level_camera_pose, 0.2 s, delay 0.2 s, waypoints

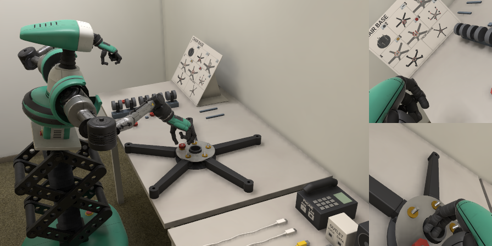R -34 877 1518, 0 100 0, 100 0 10, 35, tips 15 22 124, 24 71 125, 6 72 125, -10 40 66, -21 39 60. L -425 771 2196, 1 100 1, -99 1 -12, 21, tips 17 -22 107, 17 -72 108, 7 -44 75, -9 -40 66, -22 -39 60. Base. Camera 954, -1 46 89, 100 3 0
R492719629500600500600500510035t500500500i500500500m500500500r500500500l500500500 L394693799501600501401501488021t500500500i500500500m500500500r500500500l500500500 B500500500

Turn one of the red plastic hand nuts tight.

R492720629501600500564500577035t500499500m500499500 Lt499499500i500501500m500500499r500501499l500500499
